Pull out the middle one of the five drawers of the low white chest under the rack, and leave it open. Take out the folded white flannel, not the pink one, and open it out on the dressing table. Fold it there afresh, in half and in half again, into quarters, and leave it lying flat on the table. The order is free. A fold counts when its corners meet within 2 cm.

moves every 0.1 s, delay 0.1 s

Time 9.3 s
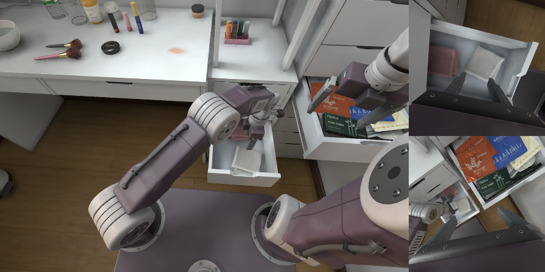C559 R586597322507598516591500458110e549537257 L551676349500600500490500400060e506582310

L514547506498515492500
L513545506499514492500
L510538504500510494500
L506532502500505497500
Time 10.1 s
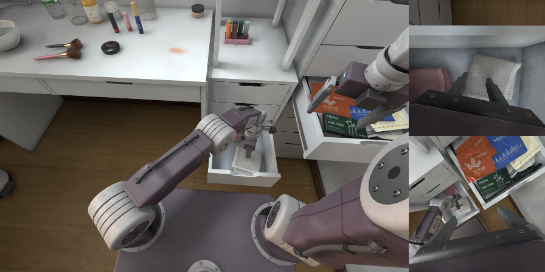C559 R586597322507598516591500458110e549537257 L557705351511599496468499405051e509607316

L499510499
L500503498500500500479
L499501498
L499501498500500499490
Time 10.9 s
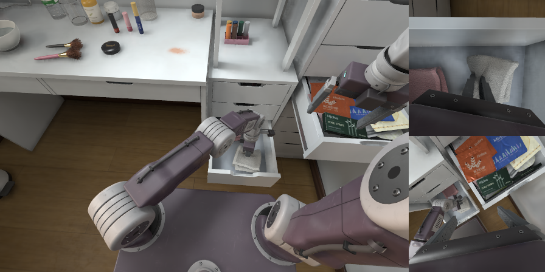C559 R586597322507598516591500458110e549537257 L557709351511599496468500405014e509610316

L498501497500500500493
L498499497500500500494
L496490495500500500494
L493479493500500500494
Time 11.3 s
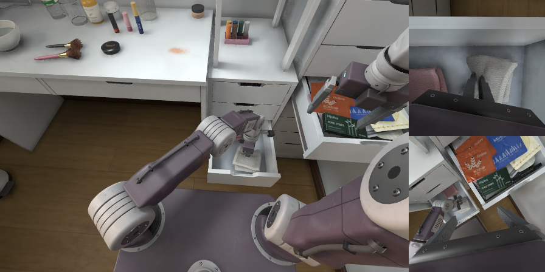C559 R586597322507598516591500458110e549537257 L557708350512599496468500405011e509609315

L491472493
L491471493
L492471493
L492473493
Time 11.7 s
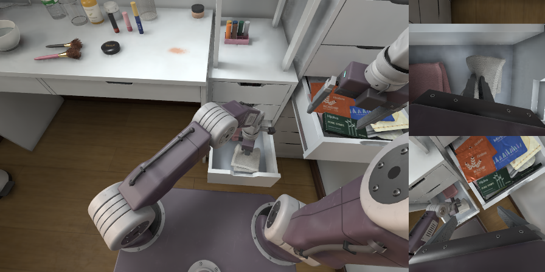C559 R586597322507598516591500458110e549537257 L553698347512599496468500405011e508594314

L495483495
hold
L499499499
hold
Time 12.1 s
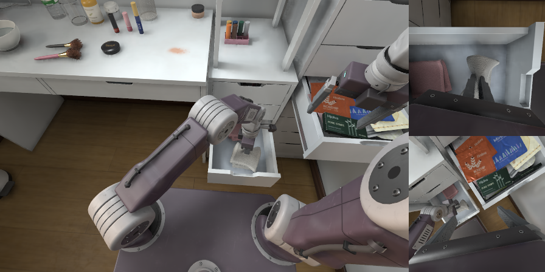C559 R586597322507598516591500458110e549537257 L552692345511599496468500405011e506587313

hold
hold
R499498500 L500498500
R499494500e500494500 L500494500e500495500
R499488499e500488500 L500488500e500489500
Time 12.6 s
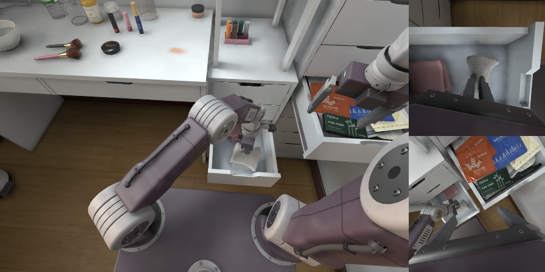C559 R586596322507598516591500458110e549537257 L552692345511599496468500405011e506587313

R499481499e500482500 L499482500e500483500
R499477499e500480500 L499477499e500478500
R499472500e501478501 L499472500e499475499
R499474500e500478501 L500474500e500477499
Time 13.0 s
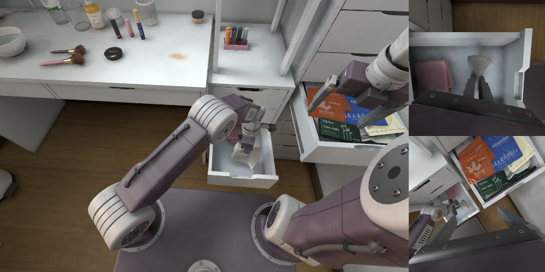C559 R586596322507598516591500458110e549538257 L552691346512599496468500405011e506587313

R499476499e500478500 L500476500e500478500
R499478499e500478500 L499477499e500478500
R499478499e500478500 L499477499e500478500
R499478499e500478500 L499478500e500479500
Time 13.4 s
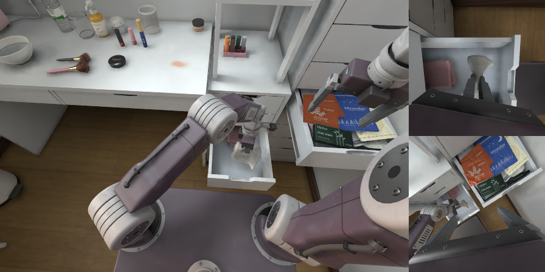C559 R586595322507598516591500458110e549538257 L552690346511599496468500405011e506587313

R499477499e500478500 L500478500e500479500
R499477500e500478500 L500478500e500479500
R499478500e500478500 L499478499e500479500
R499478499e500478500 L499477499e500478500
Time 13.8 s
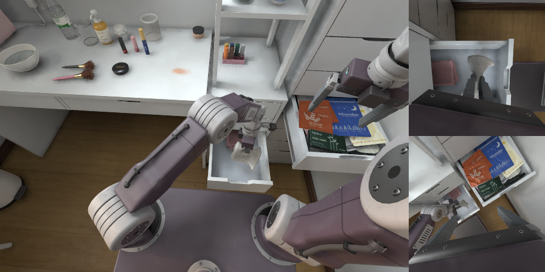C559 R586595322507598516591500458110e549538257 L552690346511599496468500405011e506587313

R499478499e500478500 L500477499e500478500
R499478499e500478500 L500478499e500479500
R499478500e500478500 L499478500e500479500
R499478500e500478500 L499478500e500479500
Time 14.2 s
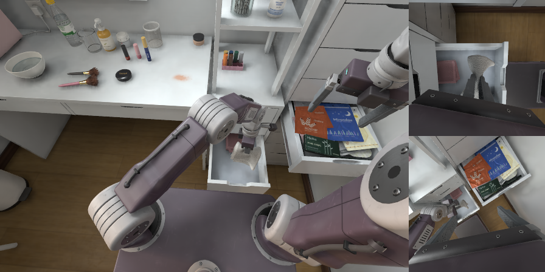C559 R586595322507598516591500458110e549538257 L552690345511599496468500405011e506587313

R499482499e500478500 L499482500e501481501
R499487499e500482499 L499488499e501487501
L499493499
hold
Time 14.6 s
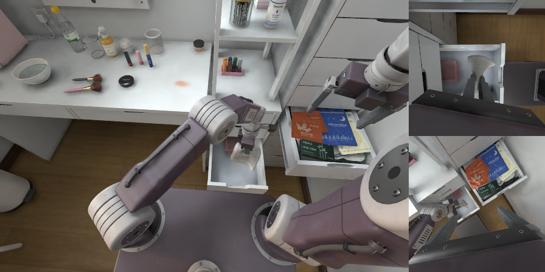C559 R586597322507598516591500458110e549537257 L552692346511599496468500405011e506587313

hold
hold
L500499500
hold
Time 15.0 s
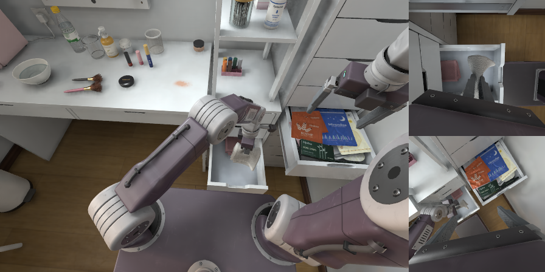C559 R586597322507598516591500458110e549537257 L552692345512599496468500405011e506586313

hold
hold
hold
L480486502500499500500
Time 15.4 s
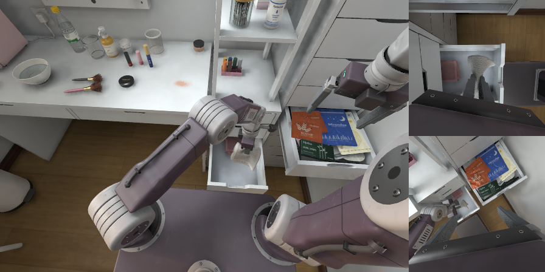C559 R586597322507598516591500458110e549537257 L552692346511599496468500405011e506587313

L462473504500497500500
L453466504500496500500
L453467504499496501500
L453467505499496501500
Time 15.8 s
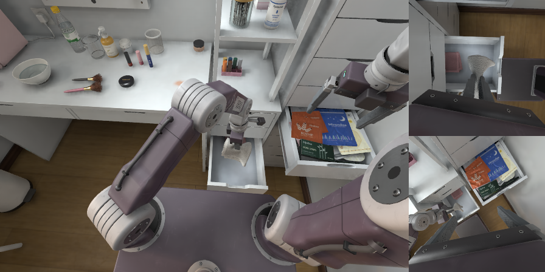C559 R586597322507598516591500458110e549537257 L537682347513599497472501404011e499574313

L453468505500495501500
L452469505500495501500
L452470505499496501500
L452470505499496501500
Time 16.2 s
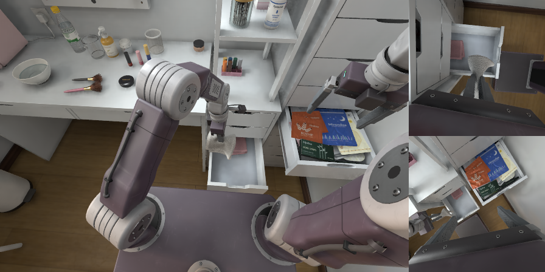C559 R586597322507598516591501458110e549537257 L518669350513599498478501403011e486561311

L451471505500496501500
L451471505500496501500
L451472505499496501500
L450472505499496501500
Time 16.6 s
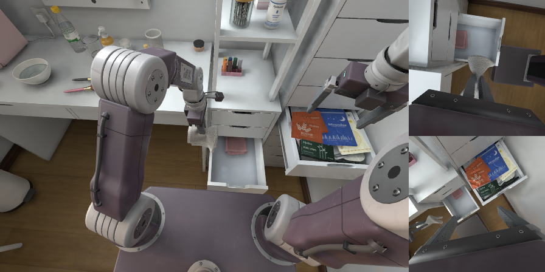C559 R586597322507598516591501458110e549537257 L498657353513599498482500402011e473552307

L450473505500496501500
L450473506500497501500
L450473506500497501500
L451475510500496501500
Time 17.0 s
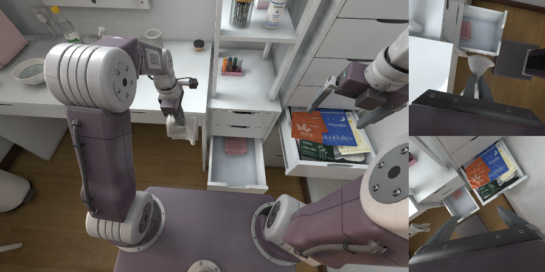C559 R586597322507598516591500458110e549537257 L478646356513599499486500401011e463546302

L453479516501496501500
L457487526502497501500
L463496536503497501500
L472504543505498500500
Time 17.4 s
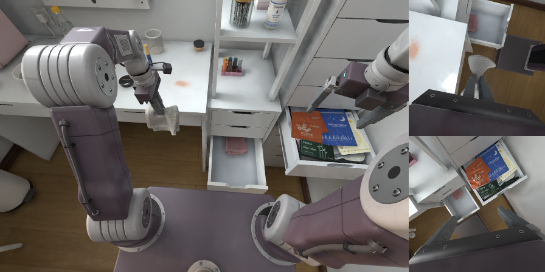C559 R586596322507598516591500458110e549537257 L459638364513599501490502401011e455547303

L480510546506498500500
L486513547507498500500
L490513546508498500500
L495514543509498500500
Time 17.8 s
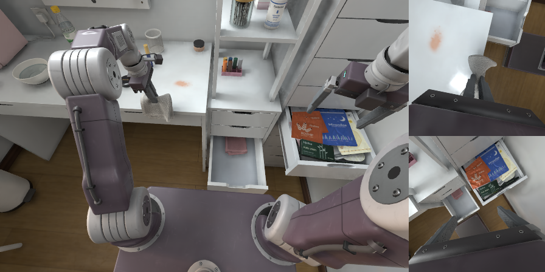C559 R586597322507598516591500458110e549537256 L452643383513599507491509401011e451556316

L499514541509498500500
L502514540509498499500
L502514540510499499500
L503514540510499499500
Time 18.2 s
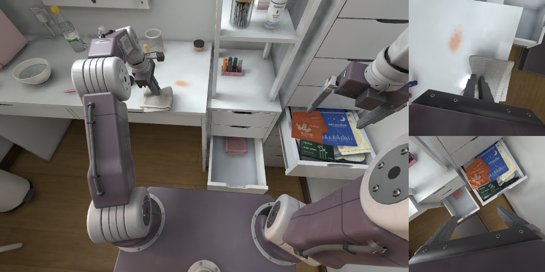C559 R586597322507598516591500458110e549537256 L452649400514597518494519402011e450567325

L503512537510499499512
L502507524507499500500
L501501510504499500535
L501500502
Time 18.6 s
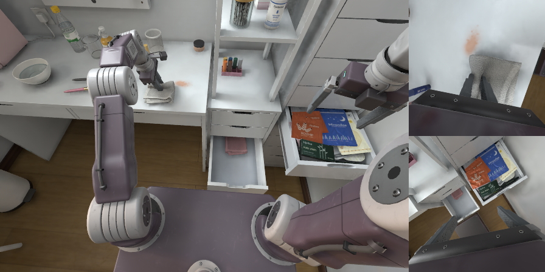C559 R586597322507598516591500458110e549537257 L452653412514595527495528404035e449577331

L501500498
L500484490500500500500
L499468480500500501500
L498466465500500504500
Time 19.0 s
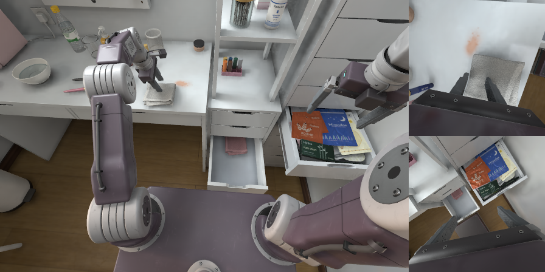C559 R586597322507598516591500458110e549537256 L452648409514595528495529404046e450574329

L498476454499500506496
L497486448498500508500
L497491450497500508500
L498495467
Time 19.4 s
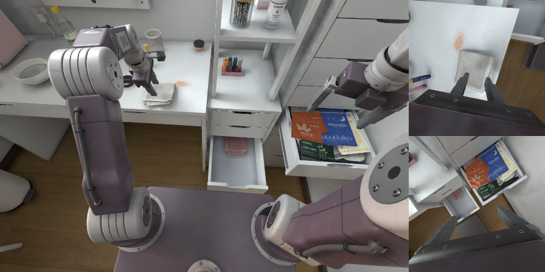C559 R586597322507598516591500458110e549537257 L451639391505596528493528404042e452555314

hold
hold
L500500500
hold
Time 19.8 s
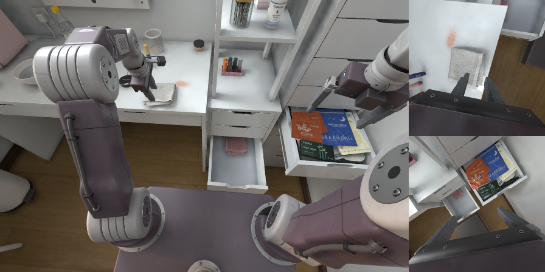C559 R586597322507598516591500458110e549537257 L450639386503597526492526404042e453550308

hold
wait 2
L501516501497500501495
L503532502495500501493
L503534502496500501500
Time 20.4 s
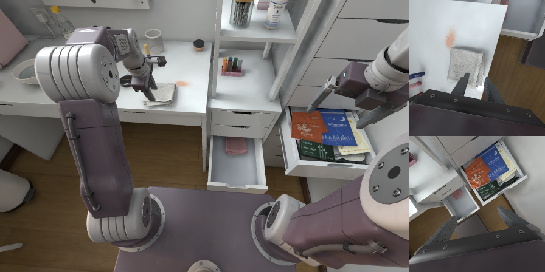C559 R586596322507598516591500458110e549537257 L451641386502597524492524403042e453552310

L501525500498500500500
L500518499
L500513499500500500493
L500507501
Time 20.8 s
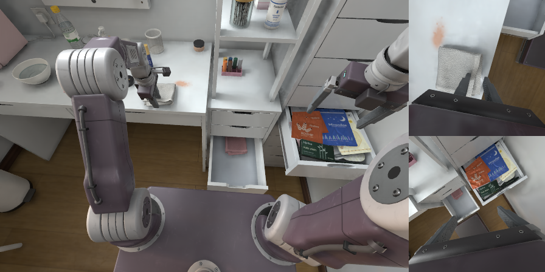C559 R586597322507598516591500458110e549537256 L451653386502598520492520402035e454557316

L500501502500500500493
L500499503
L500500503500500500493
L500500503
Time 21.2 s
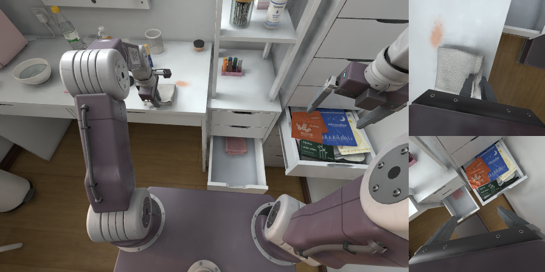C559 R586597322507598516591500458110e549537257 L451654387502598520492520402021e453558318

L501499503500500500494
L501499504
L500500504500500500495
L500499504500500500495
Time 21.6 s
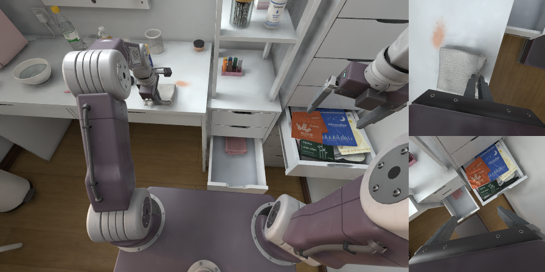C559 R586597322507598516591500458110e549537257 L452654389502598520492520402009e454559319

L500498503
L501491505
L501483507501500500500
L501478508
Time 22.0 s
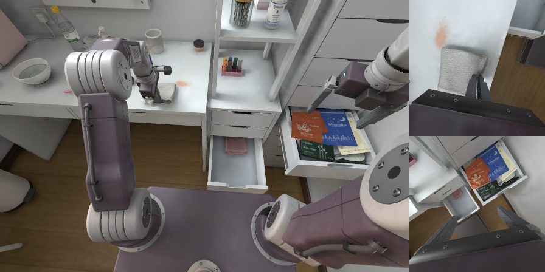C559 R586597322507598516591500458110e549537257 L452653391502598520492520402006e454560319

L500478507
L500486504
L500494501
hold
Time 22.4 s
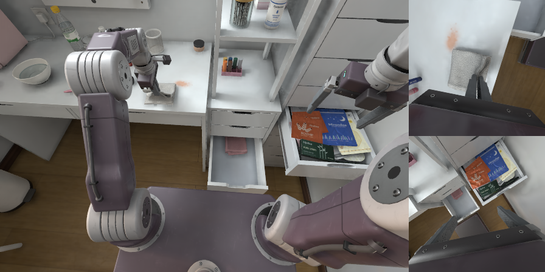C559 R586597322507598516591500458110e549537257 L452645394502598520492520402006e454560319

hold
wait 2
L502483514503500500500
L503468531506500499500
L504467542510500499500
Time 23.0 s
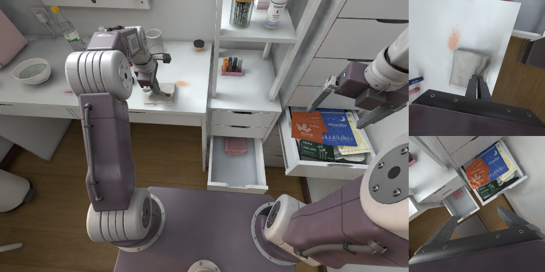C559 R586597322507598516591500458110e549537257 L452642396502598522492522403006e454560319

L504475548514500499500
L505487552517500499500
L504498553520500499500
L503511552521500498500
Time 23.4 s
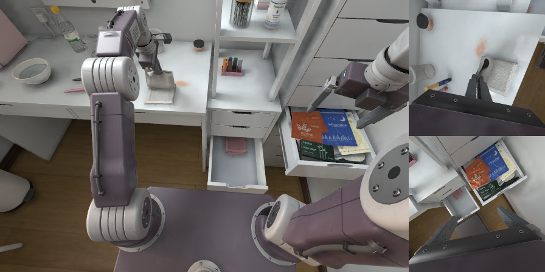C559 R586597322507598516591500458110e549537257 L454632415503593537492537408005e454568326

L503519549520500498500
L502525543518500499500
L502528536516500499500
L501530529514500499500
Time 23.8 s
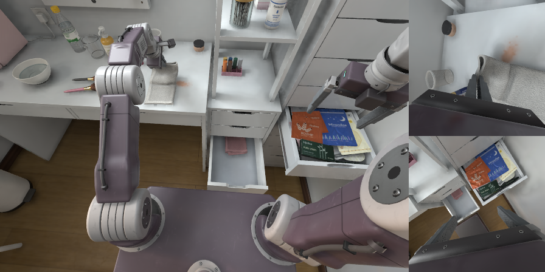C559 R586597322507598516591500458110e549537256 L456640435505580560493560420005e455577331

L501528522512500499512
L500517513
L499505505504500500529
L500498500
